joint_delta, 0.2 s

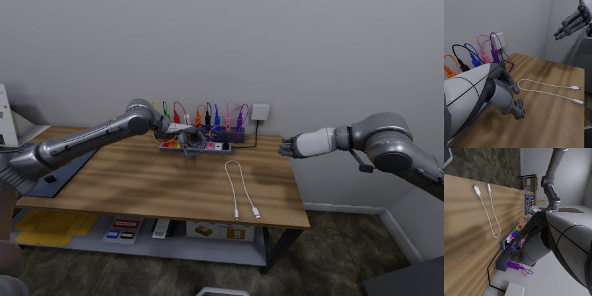R joints 30 68 -20 138 85 -51 -62, 549 -183 186, 70 25 -67, -34 94 0, 14, tips 15 29 134, 16 72 136, 7 47 80, -11 43 71. L joints 48 62 -43 121 90 -56 29, 561 130 129, -32 -37 -87, -76 66 0, 6, tips 17 -35 122, 19 -67 124, 7 -47 80, -11 -43 72. Torso joints 649. Base. Head 4 42. Camera 138 6 554, 74 5 -67, 7 -100 0

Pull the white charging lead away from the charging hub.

R500500500500501500500501t500500500i500500500m500500500r500500500 L538461470482486464433501t500500500i500500500m500500500r500500500 B500500500 E500500
